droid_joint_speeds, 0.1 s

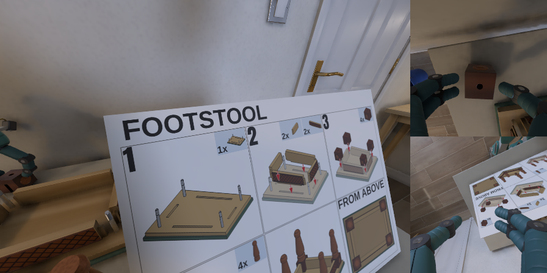R joints 88 90 -54 119 112 -101 -36, 354 -303 1112, 0 -1 -100, 0 100 -1, 51, tips 0 -35 145, 12 33 146, -12 33 146. L joints 58 74 -69 67 -87 68 -78, 474 520 800, 0 0 -100, 14 -99 0, 58, tips 0 38 136, 12 -36 137, -12 -37 137. Torso joints 483. Base. Head 0 28. Camera 199 0 1067, 88 0 -47, 0 -100 0

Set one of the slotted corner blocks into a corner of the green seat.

[0.00, 0.00, 0.00, 0.00, 0.00, 0.00, 0.00, 0.59, 0.000, 0.000, 0.000, 0.000, 0.000, 0.000, 0.000, 0.000, 0.000, 0.00, 0.00, 0.00, 0.00, 0.00, 0.00, 0.00, 0.62, 0.000, -0.030, -0.030, 0.000, 0.022, -0.030, 0.000, 0.027, -0.030, 0.000, 0.000, 0.000, 0.00, 0.00, 0.00]
